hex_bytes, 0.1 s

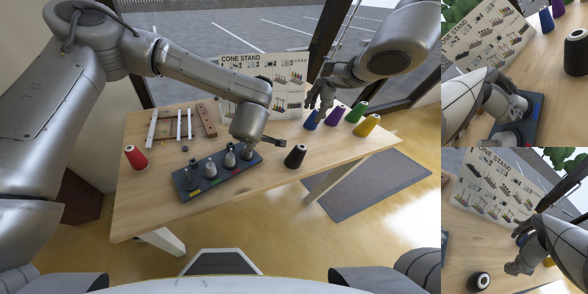R 293 272 394, 1 100 0, 16 0 99, 60, tips 12 12 134, 26 89 136, 7 89 135, -11 43 71. L 104 418 363, 0 100 1, -25 1 -97, 30, tips 15 -26 134, 26 -72 135, 7 -73 135, -11 -46 60. Base. Camera 475, 0 74 67, 100 0 0

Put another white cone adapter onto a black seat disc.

8008008008008008006A5800800800800800800800800800800800800800800800800800800B117FC8178028017F18018007EE802800800800800800800
